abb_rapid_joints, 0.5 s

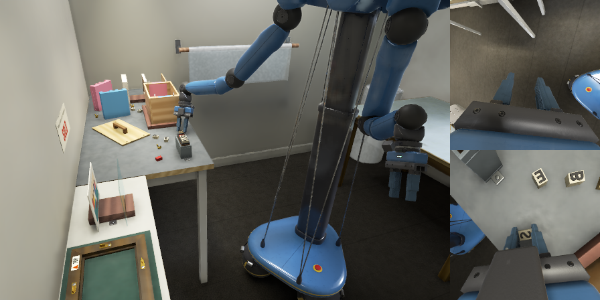R joints 80 32 45 26 -86 -112, 260 -684 24, 40 21 -89, 47 -88 0, 27. L joints 30 -13 137 0 -94 115, 381 392 210, 43 25 -87, -46 -77 -45, 44. Torso joints 806. Base. Camera 1226 433 717, -67 -56 -49, -65 76 2
T_ROB_R: MoveAbsJ [80.1,32.0,44.8,25.7,-86.2,-111.7], vmax, fine, tool0;
T_ROB_R: g_MoveTo 26.9;
T_ROB_L: MoveAbsJ [30.3,-13.3,136.9,0.0,-93.7,115.5], vmax, fine, tool0;
T_ROB_L: g_MoveTo 43.9;
Set_torso [805.8];
Set_base [0.0,0.0,0.0];

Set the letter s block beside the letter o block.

T_ROB_R: MoveAbsJ [79.2,25.8,64.3,25.5,-94.8,-99.2], vmax, fine, tool0;
T_ROB_R: g_MoveTo 0.0;
T_ROB_L: MoveAbsJ [30.4,-13.2,136.9,0.1,-93.7,115.4], vmax, fine, tool0;
